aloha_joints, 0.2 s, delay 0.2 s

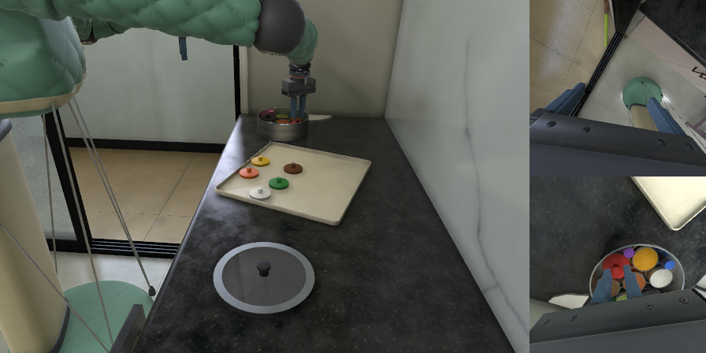R joints 80 11 -101 78 -98 75 -37, 815 135 81, 0 0 -100, -96 -28 0, 21. L joints -10 65 12 139 74 -109 42, 456 452 242, 0 0 -100, 0 -100 0, 110. Torso joints 800. Base. Camera 393 -1066 515, 22 85 -47, 97 -24 0
[-0.178, 1.136, 0.208, 2.429, 1.283, -1.895, 0.725, 1.00, 1.395, 0.186, -1.768, 1.357, -1.705, 1.304, -0.650, 0.19, 0.800, 0.000, 0.000, 0.000]

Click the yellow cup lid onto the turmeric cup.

[-0.178, 1.136, 0.205, 2.428, 1.281, -1.894, 0.725, 1.00, 1.423, 0.323, -1.785, 1.585, -1.729, 1.308, -0.567, 0.25, 0.800, 0.000, 0.000, 0.000]
